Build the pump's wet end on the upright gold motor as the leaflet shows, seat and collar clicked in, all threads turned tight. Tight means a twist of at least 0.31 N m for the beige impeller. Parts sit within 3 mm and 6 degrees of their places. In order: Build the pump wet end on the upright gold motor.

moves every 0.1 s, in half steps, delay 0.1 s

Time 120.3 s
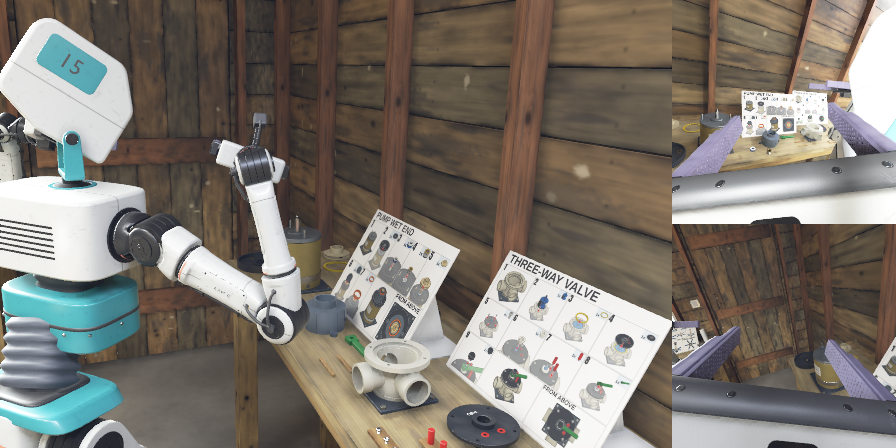C514 R452546585481507598593533516128e477615520 L356543630599507489492463407128e275608663

hold
B500500494
B501500480
R501500498 B503500462
L503500499 B504500448
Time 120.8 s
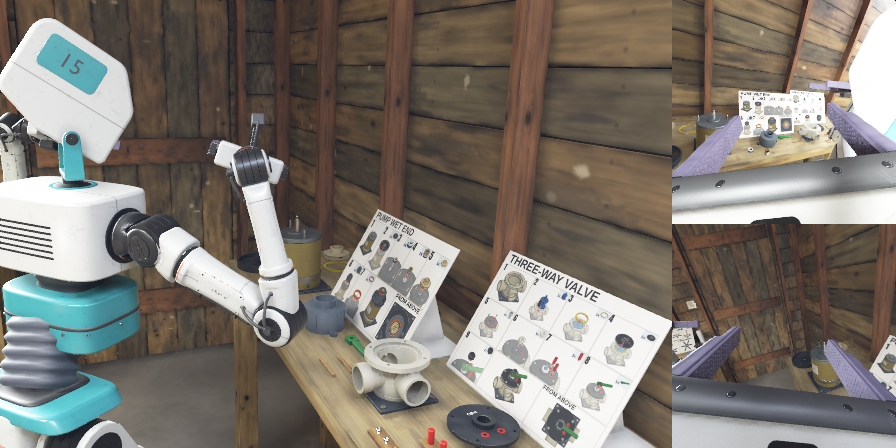C514 R453545579487507599594533510128e475615514 L360543630598507483487463408128e281608668

B504500441
B504500443
B503500452
B502500468
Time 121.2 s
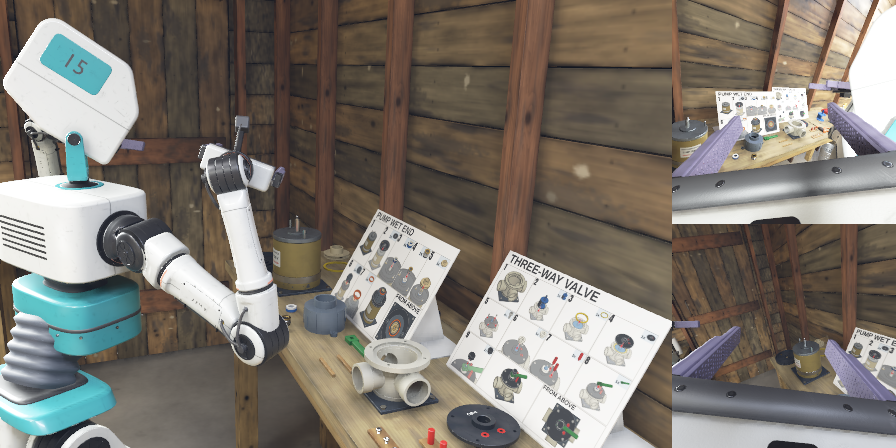C514 R456546563504507600594533494128e467615495 L373543629594507467472463411128e302608679

B502500485
B506500490
B515499481
B526499465
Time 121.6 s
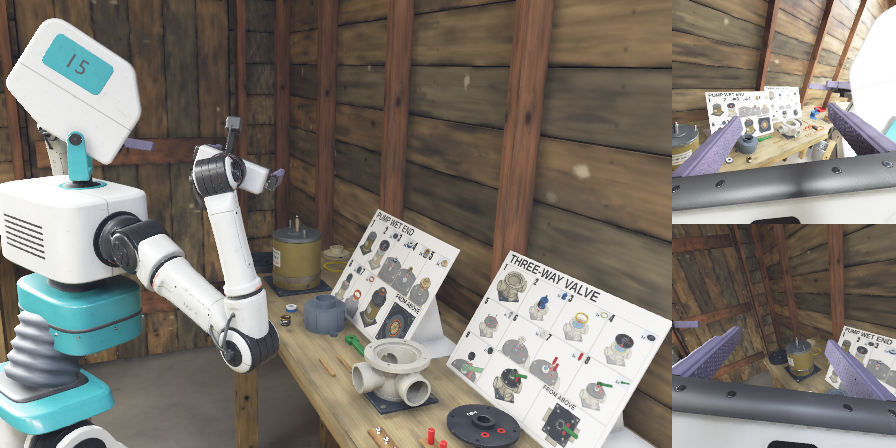C514 R458545560509507599594533489128e465615491 L378543630592507462467463413128e310608684

B535498451
B543498440
B548497433
B550497429
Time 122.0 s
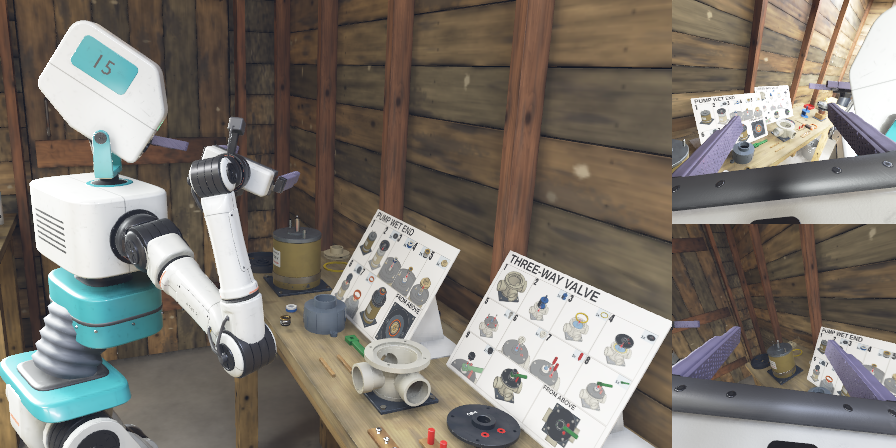C514 R469545555526507596590533473128e464615486 L402543637584507447453463420128e344608702

B550497429
R498500498 B548497432
B543497439
R500500498 B536498449
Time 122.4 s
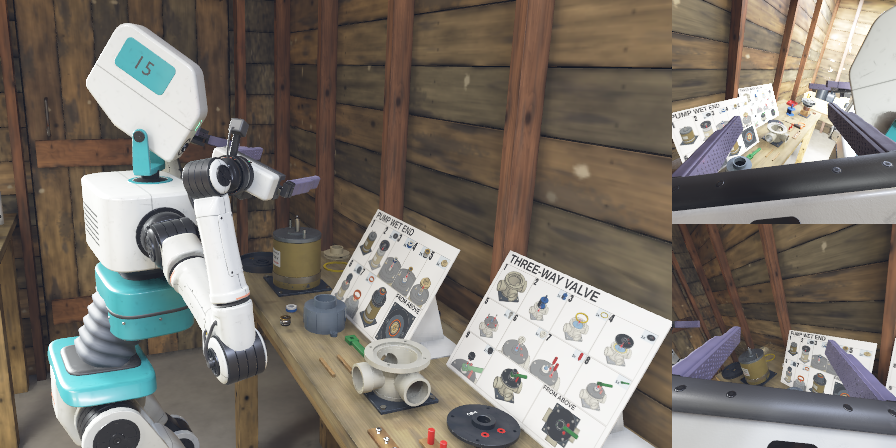C514 R480546546545507589583533455128e461615479 L432543640572507430437463432128e388608716

B527499462
R498500500 B517500476
B507500490
R498498500 L496500501
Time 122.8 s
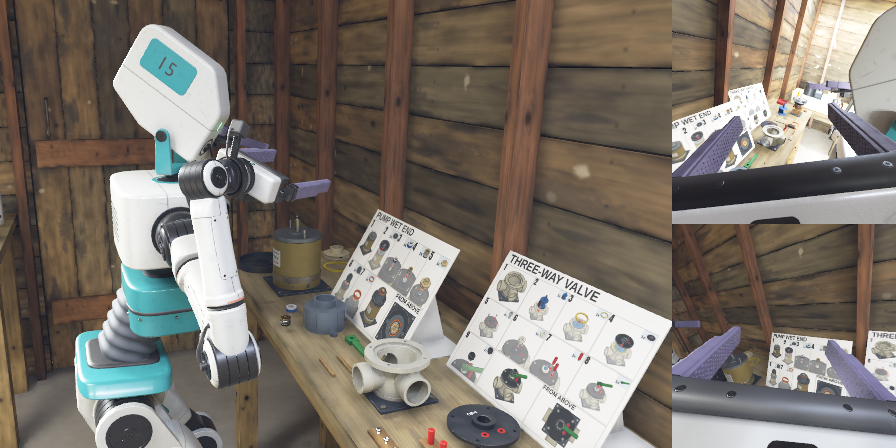C514 R484546542552507585579533449128e459615477 L444543640566507425432463437128e406608719

hold
hold
hold
hold
hold
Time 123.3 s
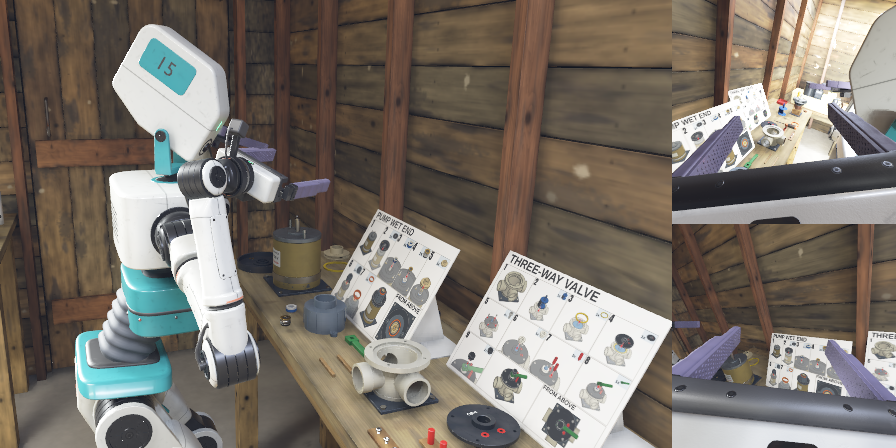C514 R483545542552507585579533449128e459615477 L443543640566507425432463437128e406608719

E508501
E530503
E562506
E595510
E621513
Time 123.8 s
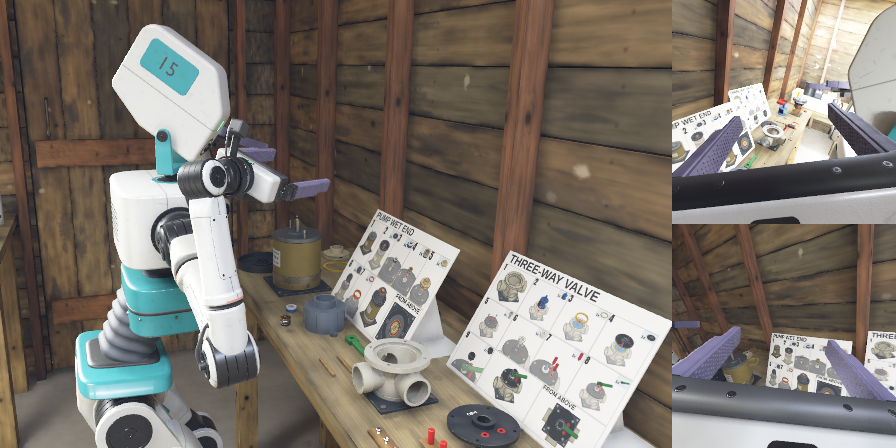C514 R484545542552507585579533449128e459615477 L443543640566507425432463437128e406608719

E634514
E633514
E617512
E588509
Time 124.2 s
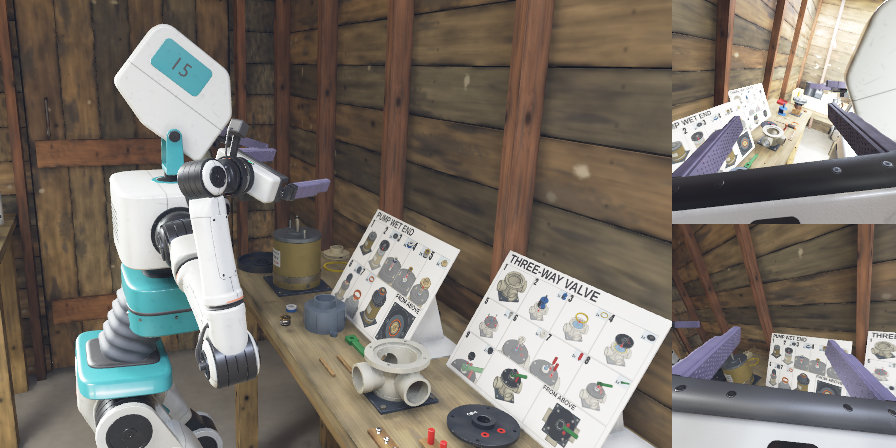C514 R484545542552507585579533449128e459615477 L443543640566507425432463437128e406608719

E552506
hold
hold
hold
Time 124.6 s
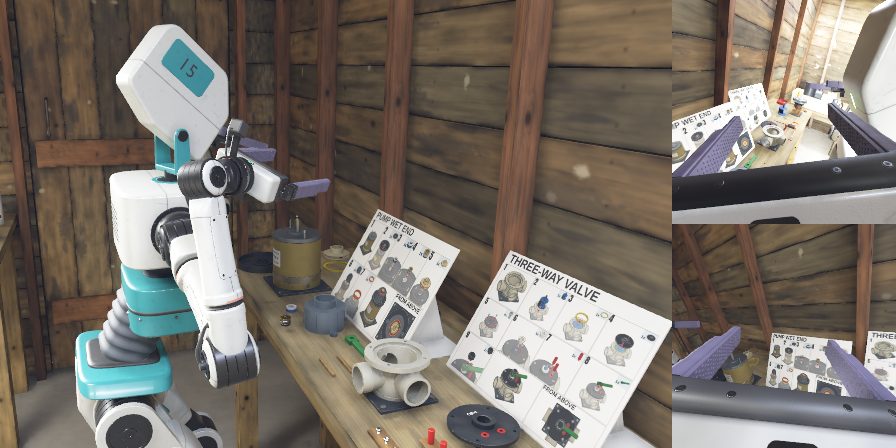C514 R484545542552507585579533449128e459615477 L443543640566507425432463437128e406608719

hold
hold
hold
L489522526506490506460
L478546551513480510460
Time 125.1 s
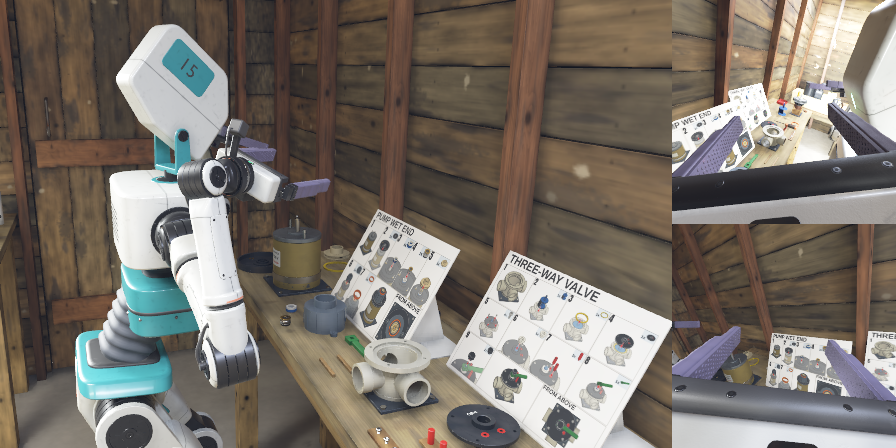C514 R484546542552507585579533449128e459615477 L443545642568509427434463434128e403608720

L473562568516476512460
L473568574517474514460e448522505
L476572577517472517465e453522502
L479574580516470518500e441524501
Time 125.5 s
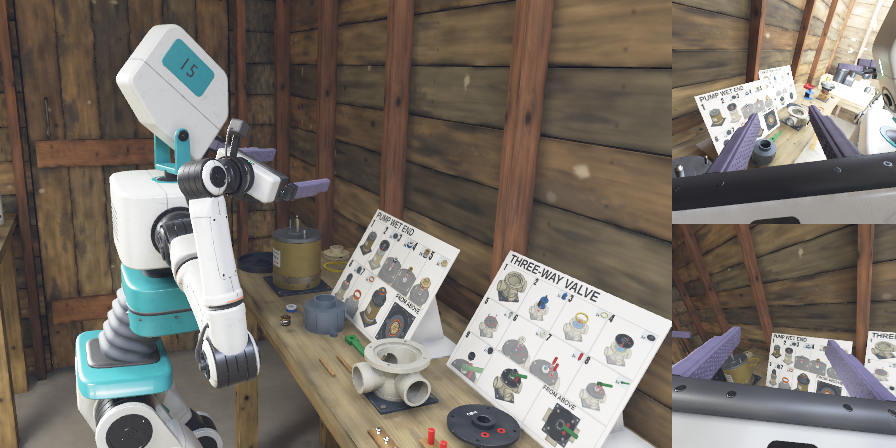C514 R484545542552507585579533449128e459615477 L437559658579524444452466419057e392614721

L481576582517470520500e417528500
L484576582516472521500e405528494
L486576581516472521500e408528486
L489576581513470521500e413528480
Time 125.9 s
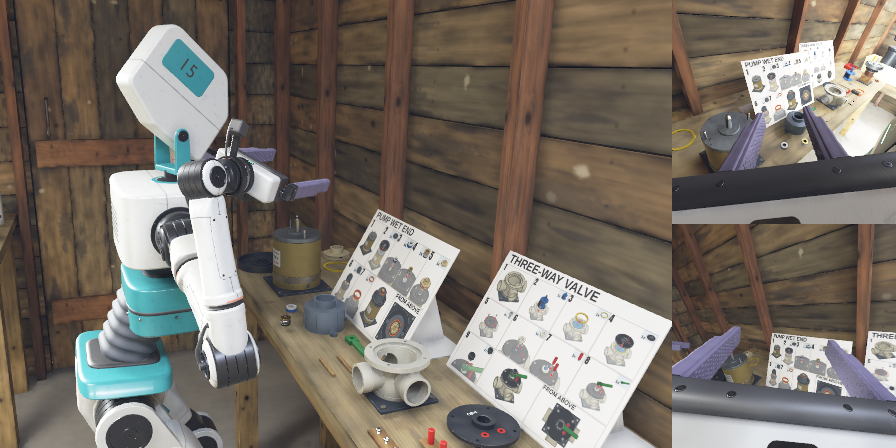C514 R484545542552507585579533449128e459615477 L433576676584541465476471408057e374621719

L494576581513470521500e419526474
L497576581512472522500e422520472
L500576581510470524500e422514472
L501578579509470522500e419506469
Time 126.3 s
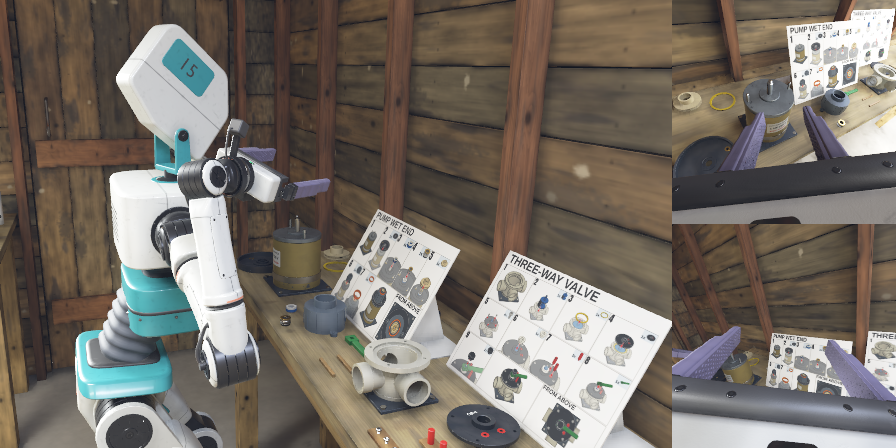C514 R484545542552507585579533449128e459615477 L432593693582556487501476403057e357626713

L505576578509470522500e419496472
L508576578507470521500e435488476
L510576576506470523500e459488485
L511578575506470523500e476486493
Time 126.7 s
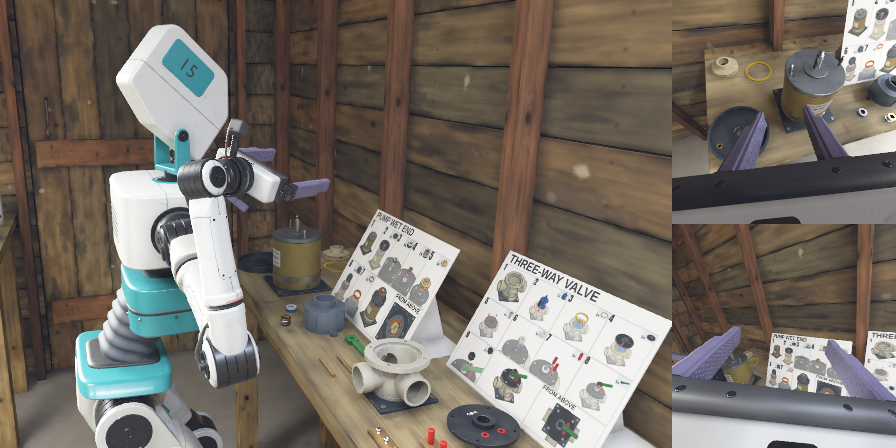C514 R484545542552507585579533449128e459615477 L434610710572570507525483405057e343625707

L517578572505468521500
L517580569502468521500
L518580565500470523500
L521580562500472523500
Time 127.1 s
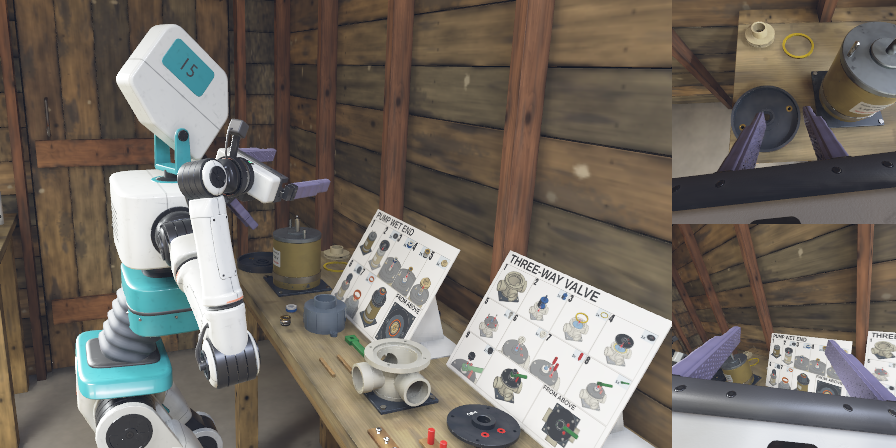C514 R484545542552507585579533449128e459615477 L437627725555581522548491413057e340619710

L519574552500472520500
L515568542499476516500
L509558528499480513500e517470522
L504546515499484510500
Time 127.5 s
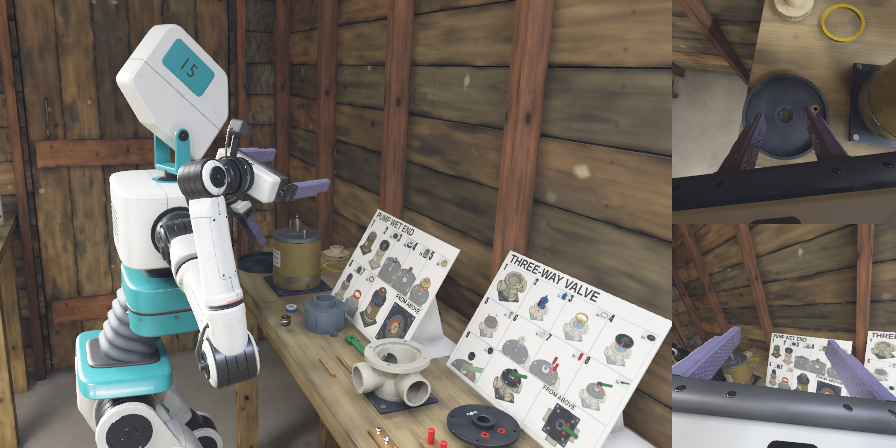C514 R484546542552507585579533449128e459615477 L440642735538587530563499423057e343609716

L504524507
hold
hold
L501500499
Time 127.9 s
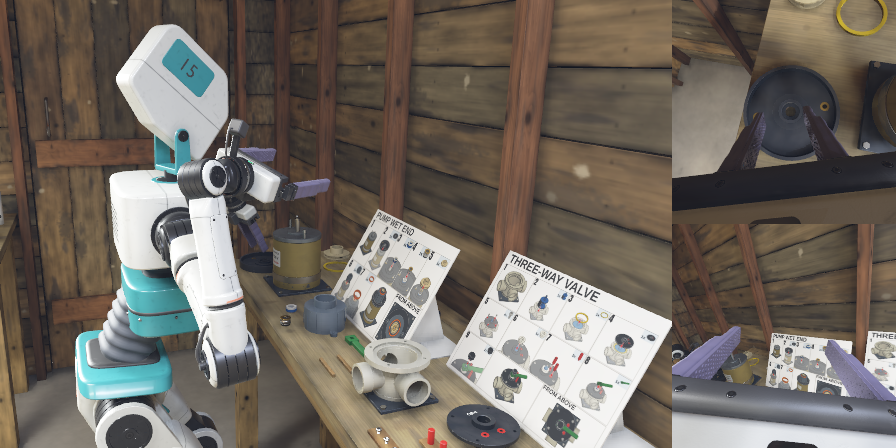C514 R484545542552507585579533449128e459615477 L440646736536588531566500425057e344608717

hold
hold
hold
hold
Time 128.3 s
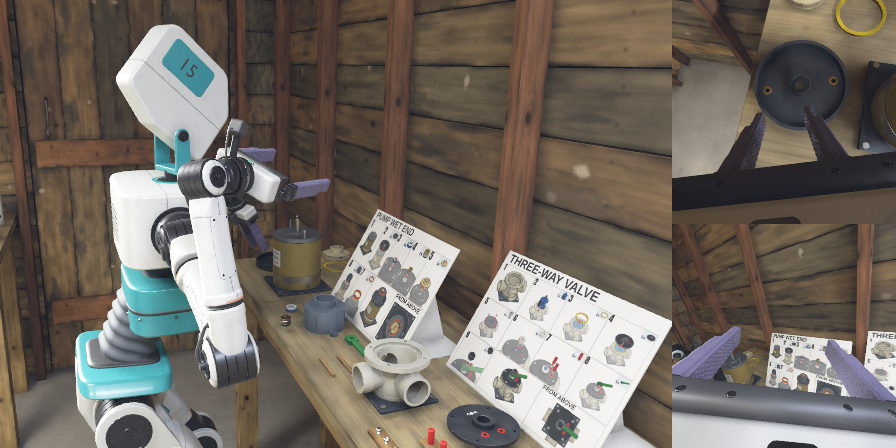C514 R484545542552507585579533449128e459615477 L440646735536588531566500425057e344608717

L528500505
L557502510
L553500512e542320538
L536500512500498500500e540318516
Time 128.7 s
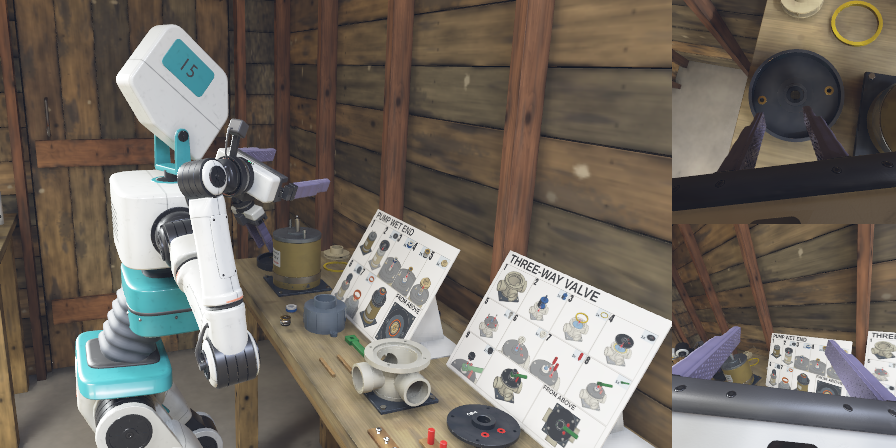C514 R484546542552507585579533449128e459615477 L449646737535588531566500425057e350584724

L531500508e548372502
L535504504
L535504507
L537508508
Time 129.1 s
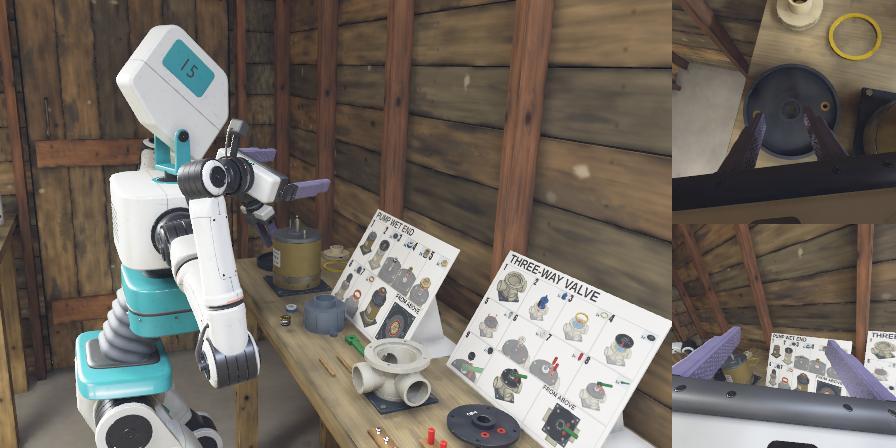C514 R484545542552507585579533449128e459615477 L456646739535588532567500426057e361564724

L527506504
hold
hold
hold
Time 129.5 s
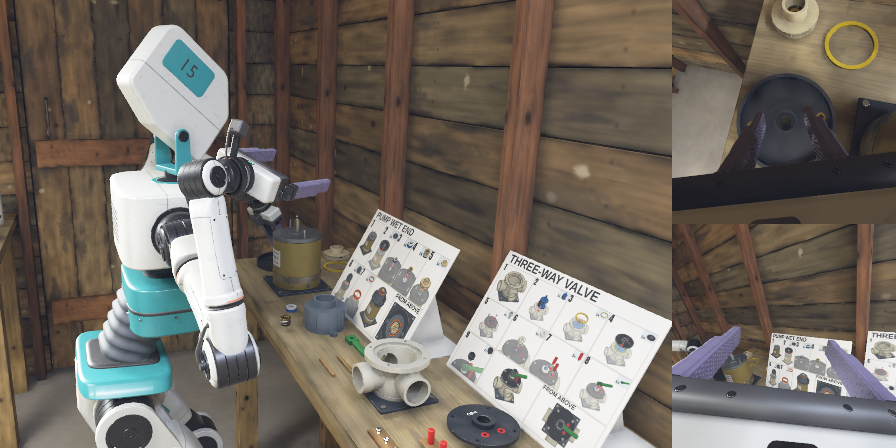C514 R483545542552507585579533449128e459615477 L459647740535588532567500425057e366561724

hold
hold
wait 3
L503516503
L506532506
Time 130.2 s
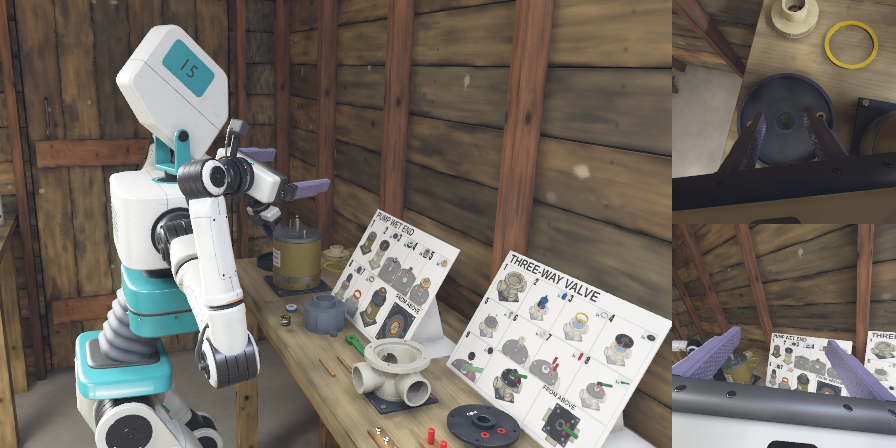C514 R483545542552507585579533449128e459615477 L459648740535588531567500425057e366561724

L504536507
L504530504
L503524503
L500520500
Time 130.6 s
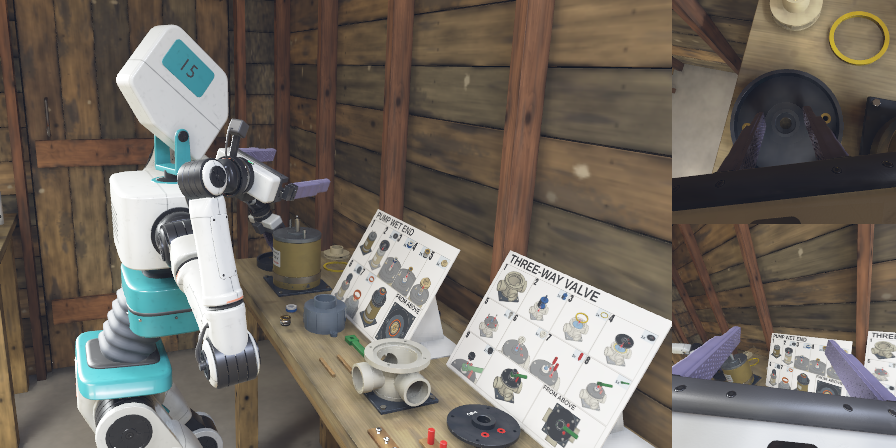C514 R484545542552507585579533449128e459615477 L460655741535588532567500425057e370562725

hold
L499504499
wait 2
L499504499499500501460
L499504499499500501460
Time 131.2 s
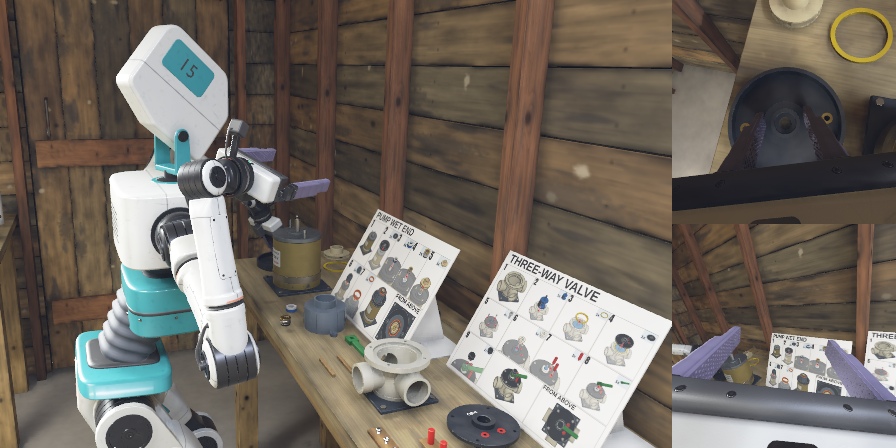C514 R483545542552507585579533449128e459615477 L460656741536588532567500425057e370562725

L499504499500500500460
hold
L500504500499500501460
L500504500499500501490
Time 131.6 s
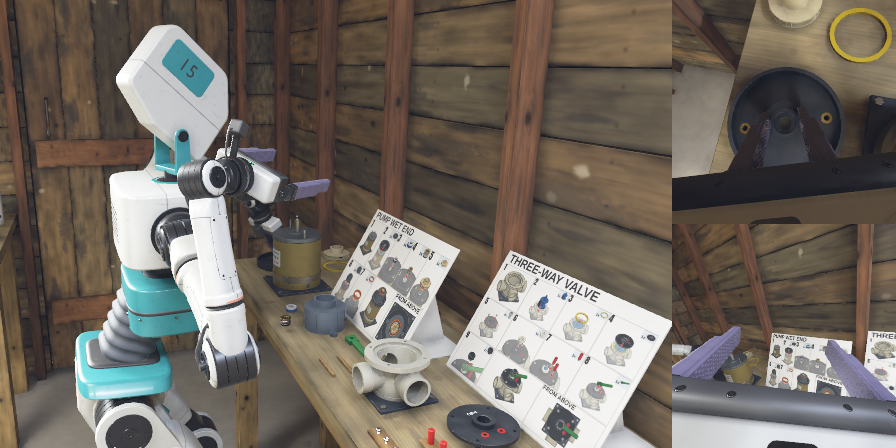C514 R483545542552507585579533449128e459615477 L460656741536588532566500425042e370562725

L501492501499504501490
L503468503500510500490
L510448510500518500500
L516444512500528500500
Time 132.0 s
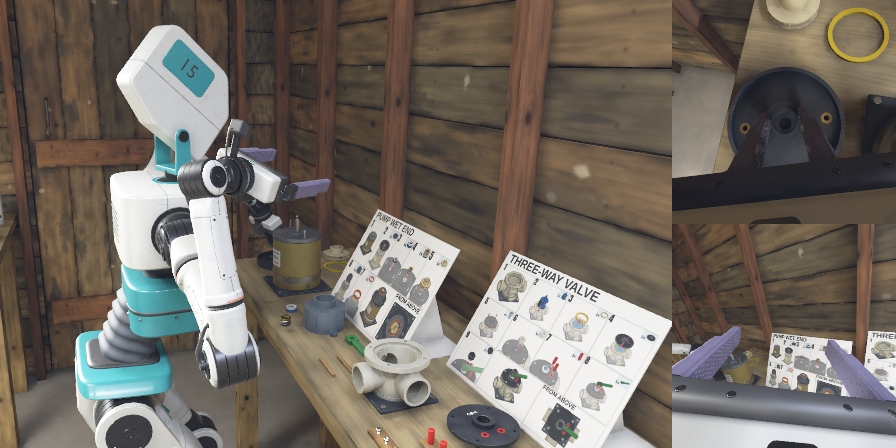C514 R484545542552507585579533449128e459615477 L461652741537588529562500422042e367562724

L521450518501534499500
L523454519501534499500
L523454517500534500500
L524452515501536499500
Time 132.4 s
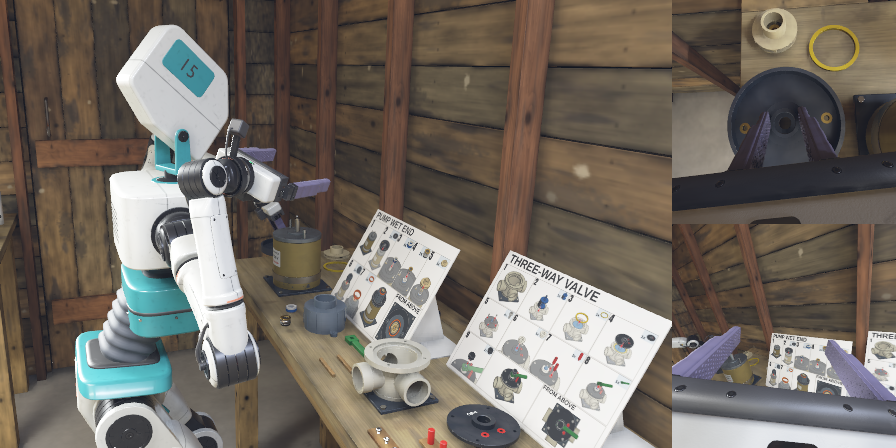C514 R484545542552507585579533449128e459615477 L465642745543588519541499409042e365562724

L523452514503536500500
L521452510503536500500
L523450505501536499500
L521450504501534499500
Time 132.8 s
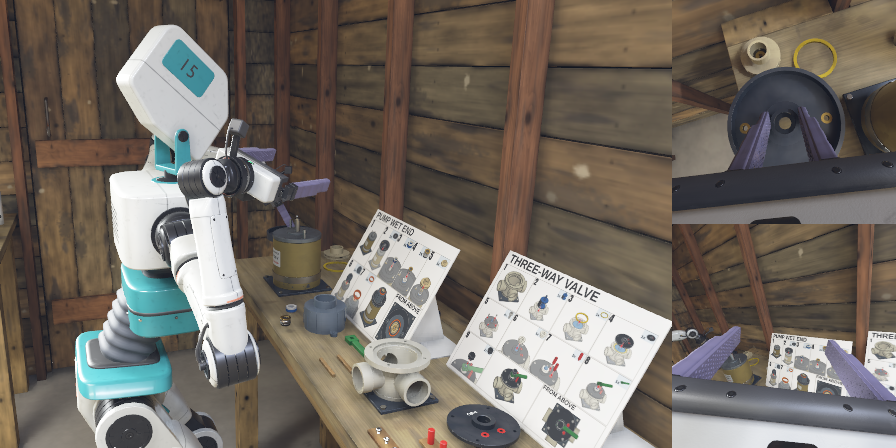C514 R484545542552507585579533449128e459615477 L470631747547588507515500401042e367561724

L521450501500534500500
L520450497500536500500
L518448490501536499500
L517448486501534499500
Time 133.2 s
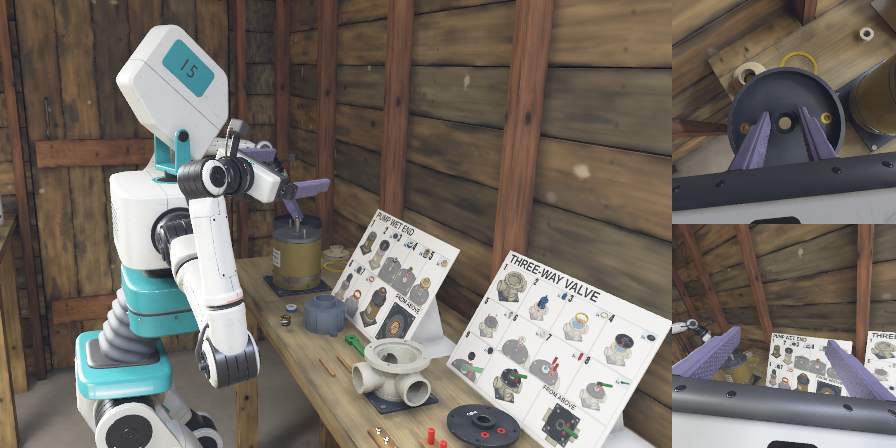C514 R484545542552507585579533449128e459615477 L475621747547588494488499401042e374558724

L515450481503534500500
L512452479501536501500
L511452474500536500500
L511454469499534499500
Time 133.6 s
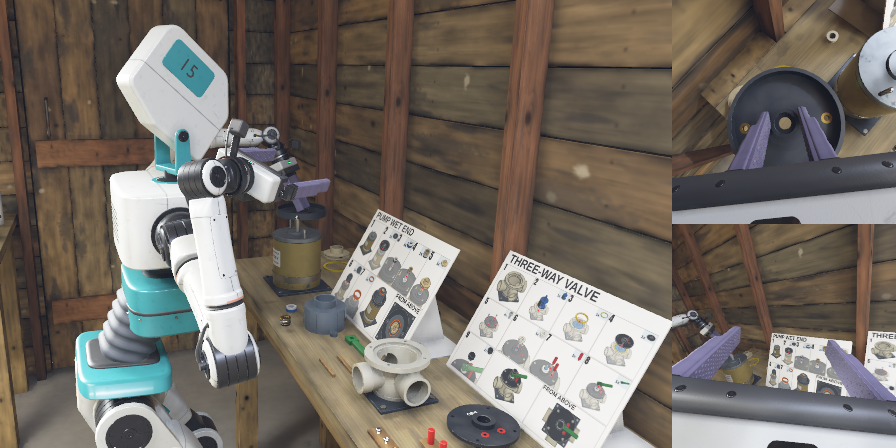C514 R484545542552507585579533449128e459615477 L478610742543588482461500408042e382555722

L507458465500534500500
L506458462500536500500
L505464460500534500500
L502474463500530500500
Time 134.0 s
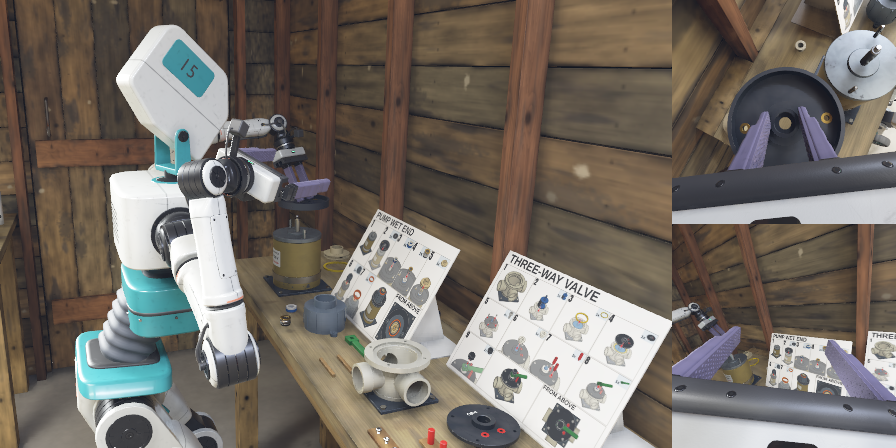C514 R484545542552507585579533449128e459615477 L479601735537588471438500421042e389552720

L501482470501522499500
L500492486500510500500
hold
hold
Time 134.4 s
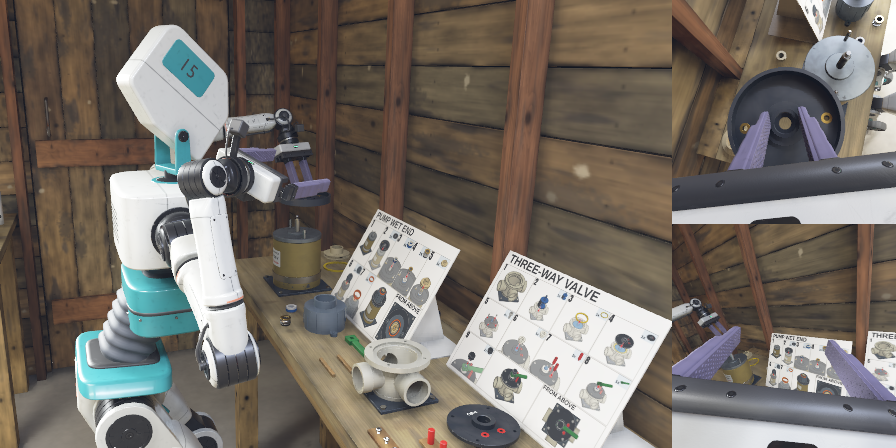C514 R484545542552507585579533449128e459615477 L479598730533588466428500430042e391551719

hold
L497494469500510500500
L493492435500518500500
L492494417500514500500e473498505
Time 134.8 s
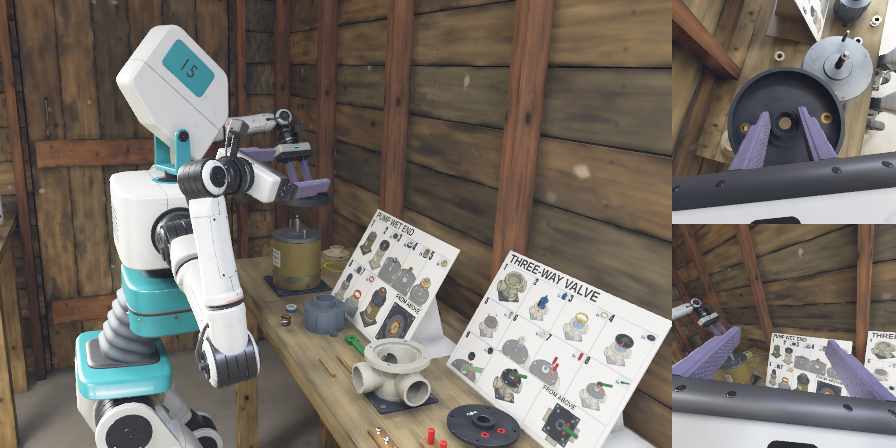C514 R484545542552507585579533449128e459615477 L479598725531588465425500434042e390550719

L490496412e468500505
L492500414
L492500414
L492500417
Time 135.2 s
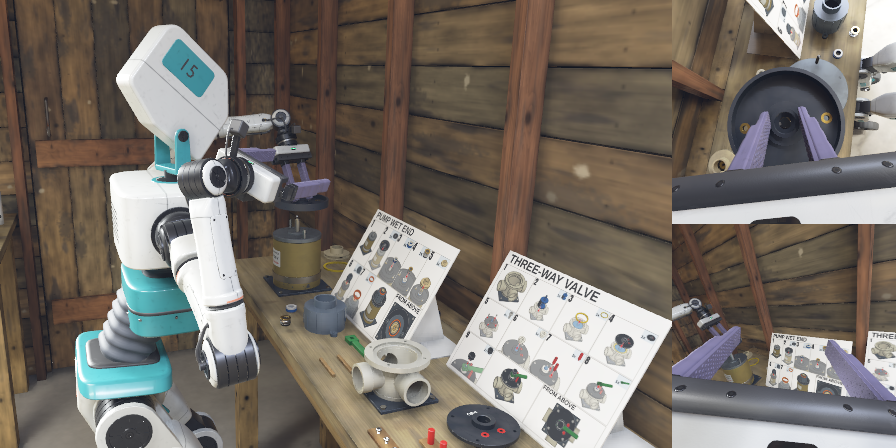C514 R484545542552507585579533449128e459615477 L477598706530588464422500437042e384549719

L493500424
L495502439
L496506455
L497512475
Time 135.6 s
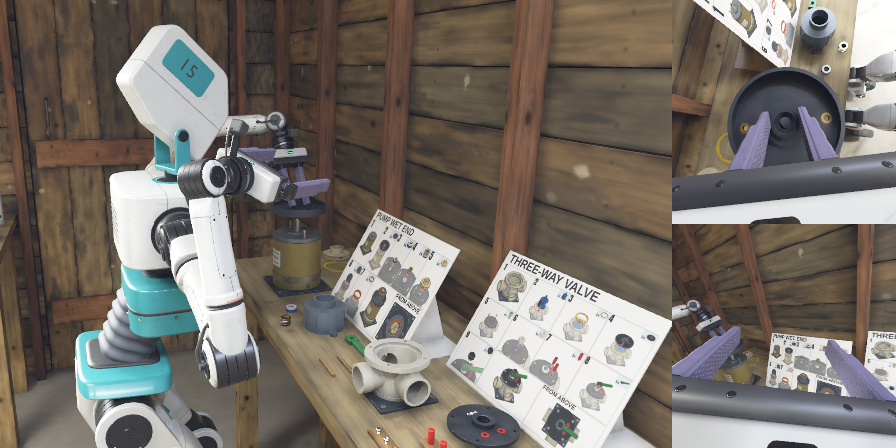C514 R484545542552507585579533449128e459615477 L476599691529588464422500437042e382547719

L498518487
L499526496
L500530500
L499520501
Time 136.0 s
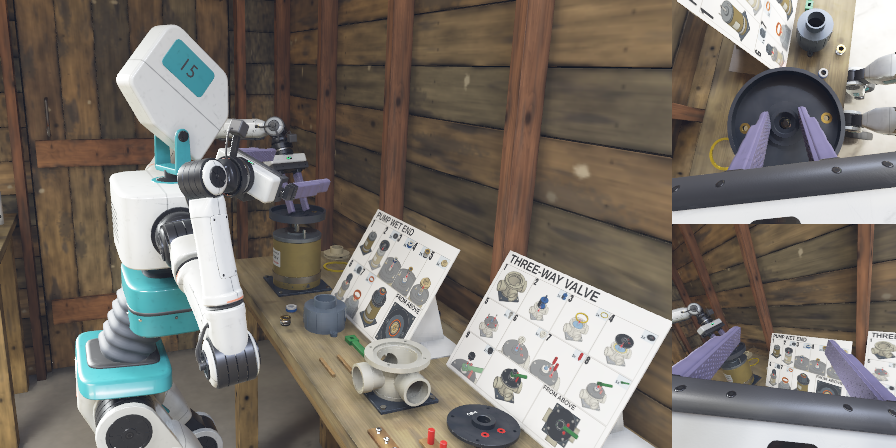C514 R484545542552507585579533449128e459615477 L476603688529588463422500437042e381548719

L500506500
L500498500
hold
hold
L500502500
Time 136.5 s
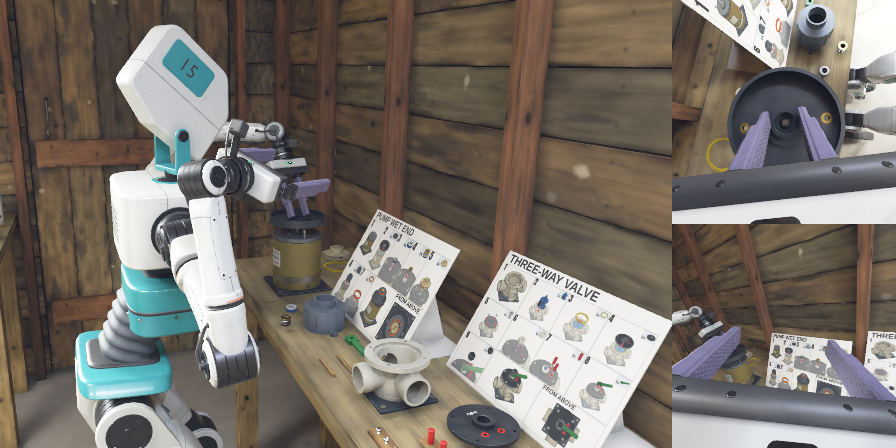C514 R484545542552507585579533449128e459615477 L476605688529588463422500437042e381549719

L500508500
L499510499
L500510500
L500510500
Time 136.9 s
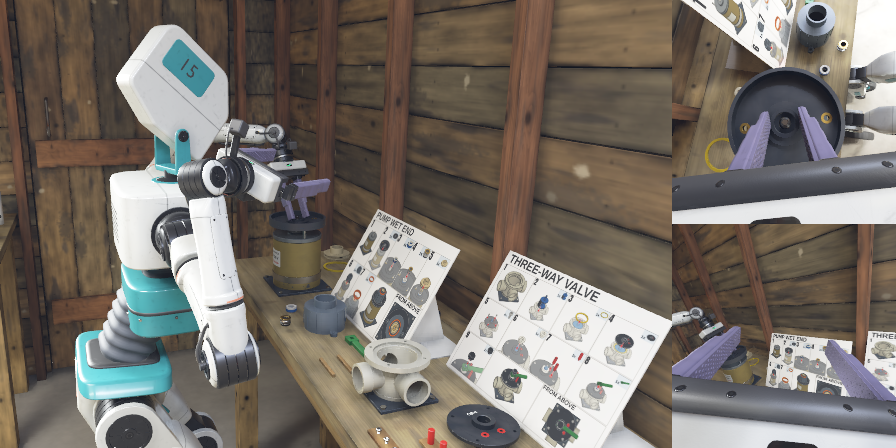C514 R484545542552507585579533449128e459615477 L476607688529588463422500437042e381549720

L499512501
L499518501500500500500
L499522501
L500500500
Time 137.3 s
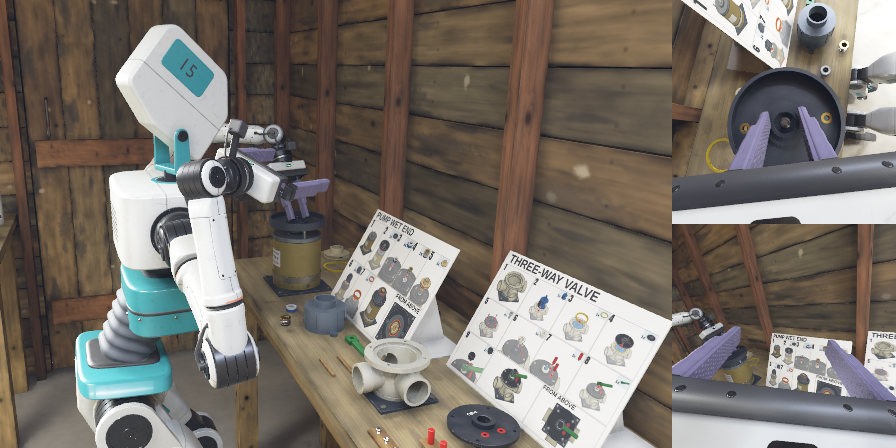C514 R483545542552507585579533449128e459615477 L476607688531588463422501437042e381550720

hold
L500500500
hold
hold
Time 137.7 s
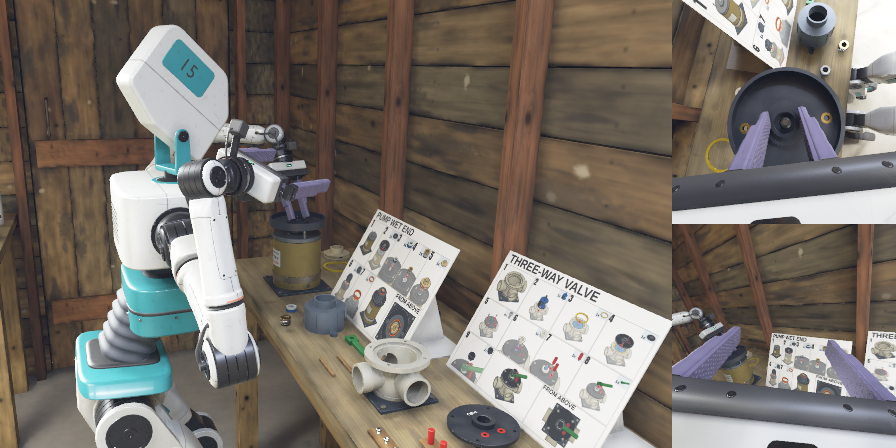C514 R484545542552507585579533449128e459615477 L476607688530588463422500437042e381549720

hold
L499492501
L499486501500498500500
L501486501500484500500
L501494501500470500500
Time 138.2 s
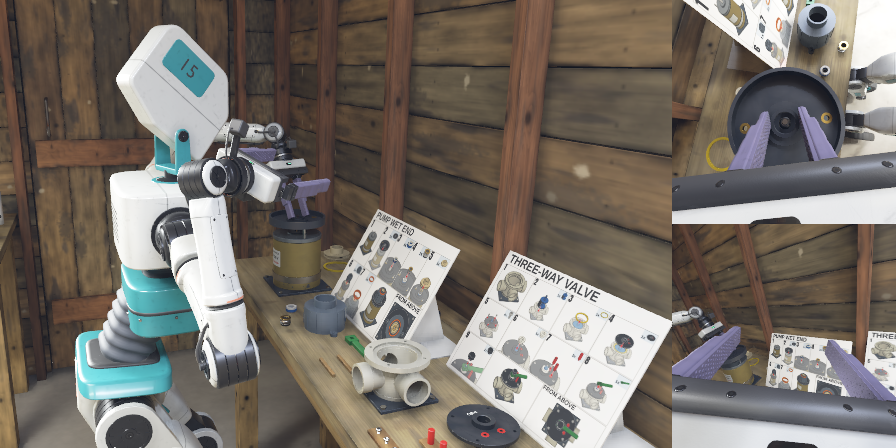C514 R484545542552507585579533449128e459615477 L476606689531588465426500433042e380548719

L501498501500464500500
L501498501500464500500
L501496501500464500500
L500496503500464500500
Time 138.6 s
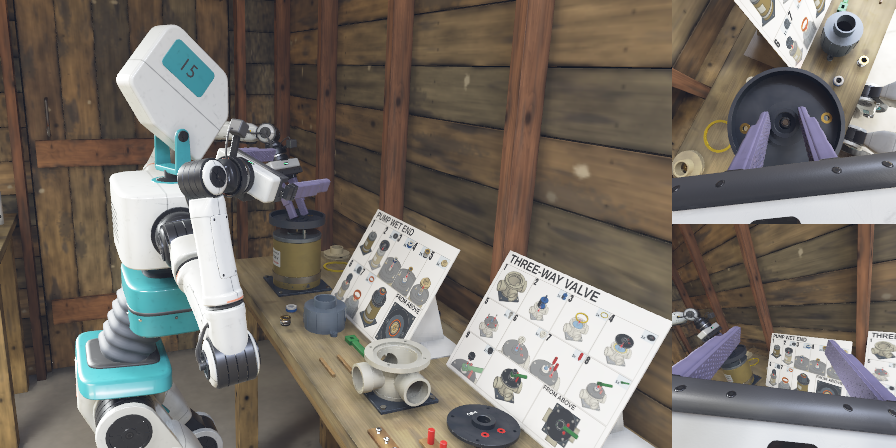C514 R484545542552507585579533449128e459615477 L476605689540588475447500415042e375545718

L500498503500464500500
L501498501500464500500
L501498501500464500500e491480486
L500498503500464500500
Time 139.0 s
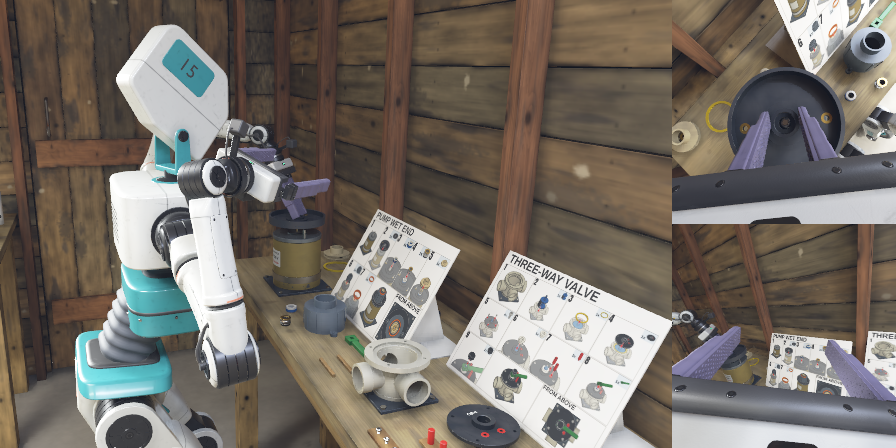C514 R484546542552507585579533449128e459615477 L477605689545588487472500404042e373541715

L499500504500462500500
L500498503500462500500
L499498501500464500500
L500498503500464500500e510472479
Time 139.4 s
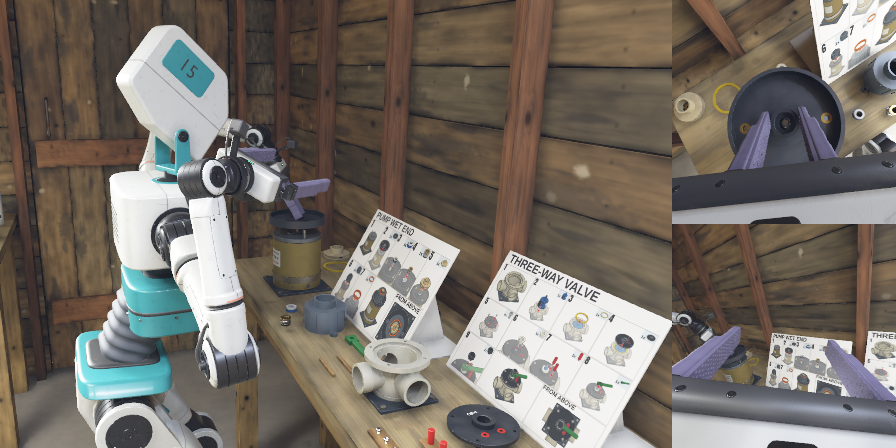C514 R484545542552507585579533449128e459615477 L477606690547588500500500400042e373533709

L500498503500464500500e515486490
L500498503500464500500e518494495
L499498501500464500500e520500500
L499498501500466500500e521502501
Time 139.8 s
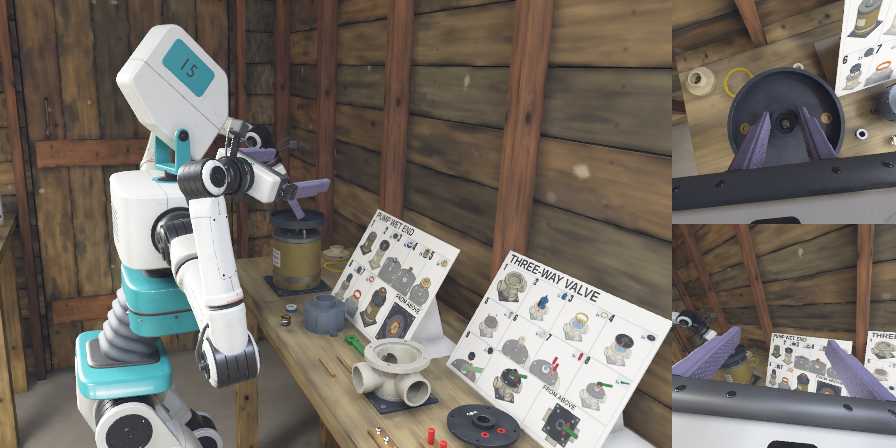C514 R484546542552507585579533449128e459615477 L477605691545588513528500404042e377531707

L499498501500478500500
hold
hold
L500498500499500499500
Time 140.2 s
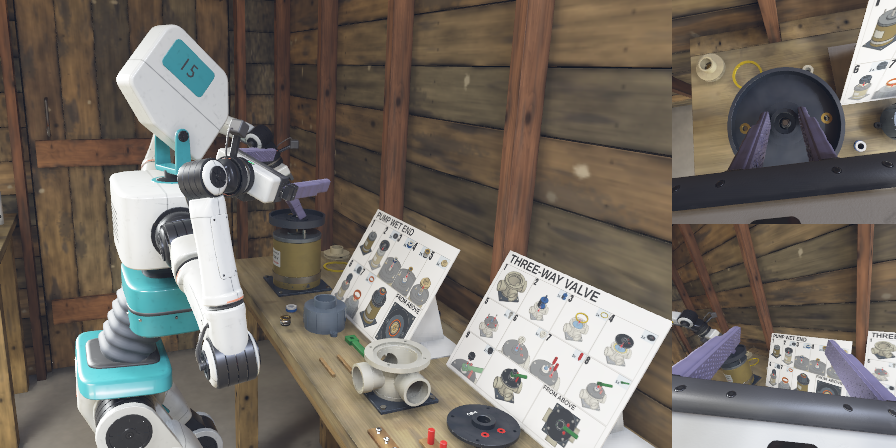C514 R484545542552507585579533449128e459615477 L476605691544588518537500407042e379531707

hold
hold
L499502499e504506504
L501504499e507510510
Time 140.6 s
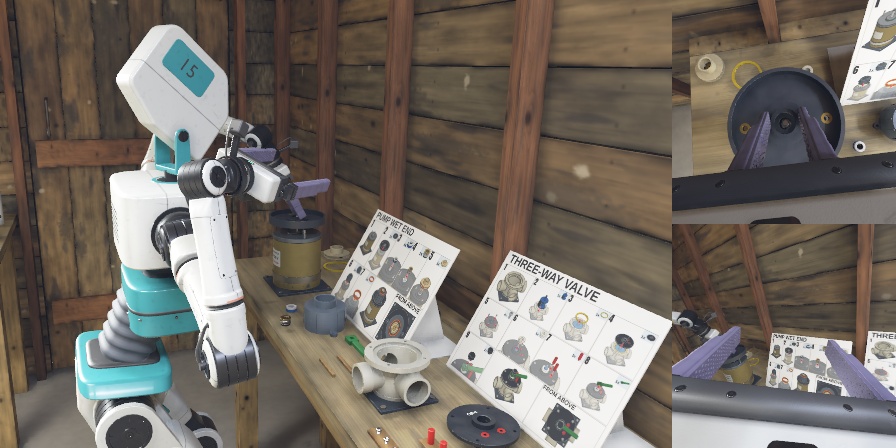C514 R484545542552507585579533449128e459615477 L476606691544588517537500407042e379531708

L501506499e506510508
L500508500e504508507
L499510499e504508507
L499510499e503508506
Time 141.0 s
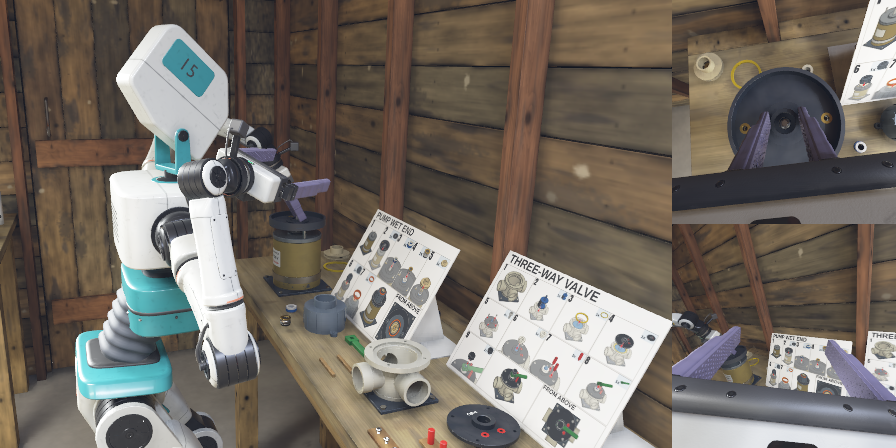C514 R484545542552507585579533449128e459615477 L477608691544588517537500407042e380533709

L499510499e504508504
L500510500
L500508500
L500510500
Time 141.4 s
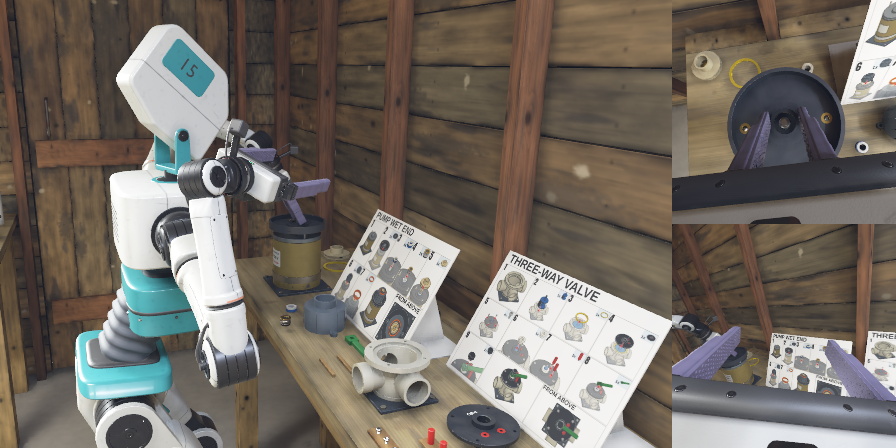C514 R484545542552507585579533449128e459615477 L477610691544588517537500407042e381534710

L500510500
L500510500
L499508499
L499510499
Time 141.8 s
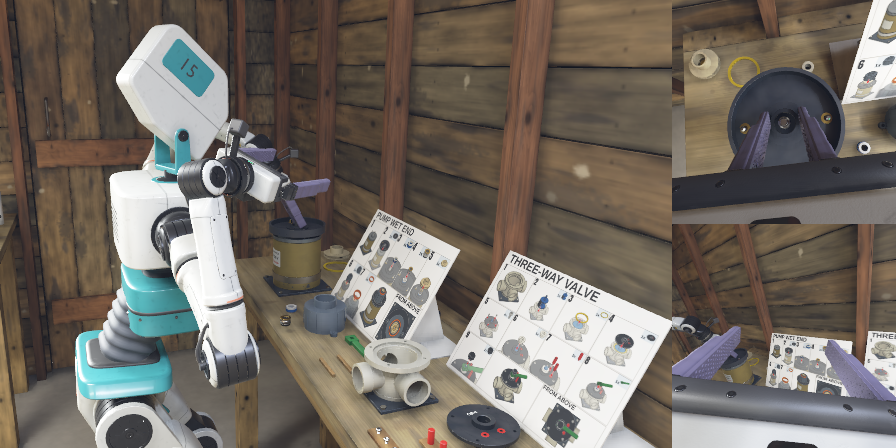C514 R484545542552507585579533449128e459615477 L477613691544588517537500407042e381535710

L500510500
L500508500
L500504500
hold
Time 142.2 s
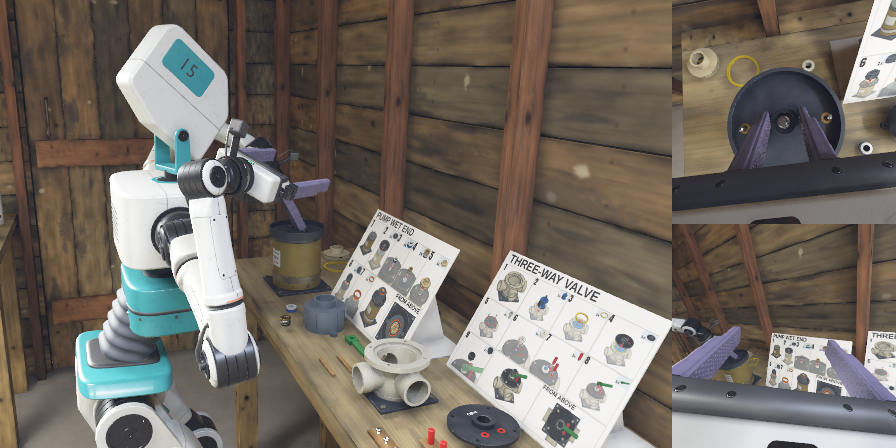C514 R484546542552507585579533449128e459615477 L477614691544588518537500407042e382535710

hold
L500498500500500500500
hold
hold
hold
L500500500500500500515
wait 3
